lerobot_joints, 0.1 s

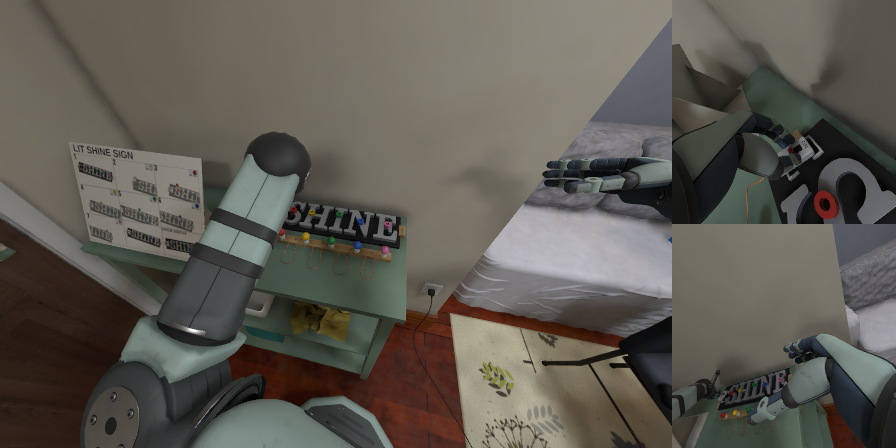R joints 146 62 68 110 35 -24 27, 487 -125 385, -1 95 -31, 96 -8 -26, 81, tips 13 -10 103, 18 89 104, 3 90 105, -11 90 102. L joints 121 1 -27 79 17 -32 81, 559 481 50, 19 4 -98, 20 -98 0, 15, tips 13 -27 103, 20 -53 104, 5 -56 104, -8 -34 50. Torso joints 684. Base. Camera 126 35 558, 62 31 -72, 44 -90 0
{"right_j1.pos": 146.3, "right_j2.pos": 61.5, "right_j3.pos": 67.6, "right_j4.pos": 109.5, "right_j5.pos": 34.9, "right_j6.pos": -24.0, "right_j7.pos": 27.2, "right_grip.pos": 100, "right_thumb_x.pos": 12.5, "right_thumb_y.pos": -10.3, "right_thumb_z.pos": 103.3, "right_index_x.pos": 17.8, "right_index_y.pos": 89.0, "right_index_z.pos": 104.3, "right_middle_x.pos": 3.3, "right_middle_y.pos": 89.6, "right_middle_z.pos": 105.3, "right_ring_x.pos": -10.5, "right_ring_y.pos": 89.9, "right_ring_z.pos": 102.2, "left_j1.pos": 121.3, "left_j2.pos": 1.1, "left_j3.pos": -26.5, "left_j4.pos": 79.2, "left_j5.pos": 17.2, "left_j6.pos": -31.6, "left_j7.pos": 81.3, "left_grip.pos": 18, "left_thumb_x.pos": 12.7, "left_thumb_y.pos": -27.4, "left_thumb_z.pos": 103.4, "left_index_x.pos": 19.6, "left_index_y.pos": -52.9, "left_index_z.pos": 104.1, "left_middle_x.pos": 5.5, "left_middle_y.pos": -56.4, "left_middle_z.pos": 104.4, "left_ring_x.pos": -8.3, "left_ring_y.pos": -34.2, "left_ring_z.pos": 49.5, "t1.pos": 683.7, "forward.pos": 0.0, "left.pos": 0.0, "turn_left.pos": 0.0}

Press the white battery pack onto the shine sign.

{"right_j1.pos": 146.3, "right_j2.pos": 61.5, "right_j3.pos": 67.6, "right_j4.pos": 109.5, "right_j5.pos": 34.9, "right_j6.pos": -24.0, "right_j7.pos": 27.2, "right_grip.pos": 100, "right_thumb_x.pos": 12.5, "right_thumb_y.pos": -10.3, "right_thumb_z.pos": 103.3, "right_index_x.pos": 17.8, "right_index_y.pos": 89.0, "right_index_z.pos": 104.3, "right_middle_x.pos": 3.3, "right_middle_y.pos": 89.6, "right_middle_z.pos": 105.3, "right_ring_x.pos": -10.6, "right_ring_y.pos": 89.9, "right_ring_z.pos": 102.2, "left_j1.pos": 121.2, "left_j2.pos": 1.1, "left_j3.pos": -26.5, "left_j4.pos": 79.2, "left_j5.pos": 17.2, "left_j6.pos": -31.6, "left_j7.pos": 81.3, "left_grip.pos": 0, "left_thumb_x.pos": 15.7, "left_thumb_y.pos": -50.3, "left_thumb_z.pos": 92.4, "left_index_x.pos": 18.6, "left_index_y.pos": -42.9, "left_index_z.pos": 100.1, "left_middle_x.pos": 4.5, "left_middle_y.pos": -44.4, "left_middle_z.pos": 99.4, "left_ring_x.pos": -8.3, "left_ring_y.pos": -34.9, "left_ring_z.pos": 48.7, "t1.pos": 683.7, "forward.pos": 0.0, "left.pos": 0.0, "turn_left.pos": 0.0}
